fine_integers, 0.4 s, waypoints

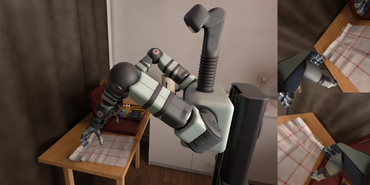R 529 -113 121, -14 0 -99, 99 0 -14, 66, tips 12 0 104, 18 78 105, 4 78 106, -11 79 102. L 532 91 118, -15 -1 -99, -99 0 15, 66, tips 12 0 105, 18 -78 105, 4 -79 106, -11 -79 102. Base. Camera 147 720 637, 24 -91 -34, -97 -25 1
52935,-11317,12145,-21494,-21511,1445,6584,1226,-23,10446,1783,7804,10548,379,7838,10568,-1071,7885,10222,53155,9070,11849,21388,-21383,-1537,6622,1210,39,10490,1766,-7833,10539,358,-7854,10565,-1070,-7892,10230,0,0,0

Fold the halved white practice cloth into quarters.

54435,-11740,9385,-21502,-21521,1439,6163,1277,543,10446,1783,7543,10548,379,7730,10469,-1071,7635,10221,53968,8623,9185,21402,-21380,-1536,6068,1310,-262,10490,1766,-7583,10538,358,-7604,10565,-1071,-7642,10230,-28,21,10
